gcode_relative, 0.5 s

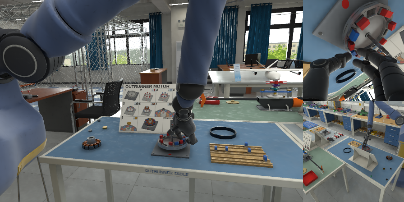R 391 -697 56, 63 -11 -77, 67 58 47, 6, tips 0 -16 176, 15 17 178, -15 8 175. Base. Camera -493 -601 441, 97 6 -23, 6 -100 -4

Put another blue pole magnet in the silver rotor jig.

G91 G1 X-2.2 Y-8.6 Z24.4 A-0.2 B-0.1 C0.3 S12.8
M100 (thumb) 0.0 -1.1 0.5
M100 (index) 0.0 -1.3 0.8
M100 (middle) 0.0 5.2 1.8
